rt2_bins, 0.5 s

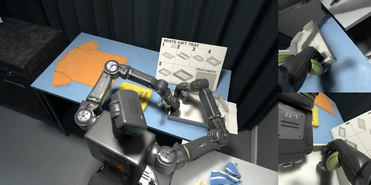R 527 -124 845, -2 -2 -100, 39 92 -2, 38, tips 15 20 124, 21 74 125, 4 73 125, -13 74 122, -28 75 109. L 400 -111 822, -2 13 -99, -25 96 13, 5, tips 14 -36 123, 16 -55 124, 4 -57 124, -12 -56 119, -26 -55 108. Base. Camera -323 -269 1892, 56 29 -78, 48 -88 1

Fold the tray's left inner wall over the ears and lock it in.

0 128 128 117 128 128 128 151 128 128 128 128 128 128 128 128 128 128 128 128 128 128 128 128 128 128 128 128 128 255 128 128 128 128 128 128 128 129 127 128 128 128 127 126 129 128 128 128
